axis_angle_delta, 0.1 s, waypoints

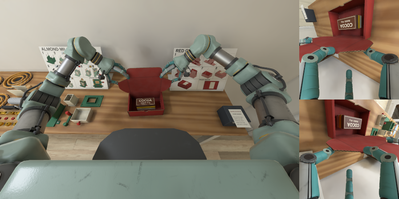R 564 -100 197, -3 63 -77, 39 72 57, 81, tips 0 -48 146, 42 24 146, -41 24 146. L 551 156 198, 3 -63 -78, -47 68 -57, 81, tips 0 49 147, 42 -24 147, -41 -24 146. Base. Head 0 55. Camera 100 0 616, 57 0 -82, 0 -100 0

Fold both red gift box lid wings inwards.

right position: -1.0 -0.2 -0.3; rotation: 0.28 0.66 -0.70 14.6; gripper: 8.0; thumb: 0.0 0.0 0.0; index: -0.1 0.1 0.0; middle: 0.0 0.0 0.0
left position: -1.1 0.1 -0.3; rotation: -0.35 0.62 0.70 14.5; thumb: 0.0 0.1 0.0; index: -0.1 -0.1 0.0; middle: 0.0 -0.1 0.0
base: 0.0 0.0 0.0
head: 0.2 -0.1
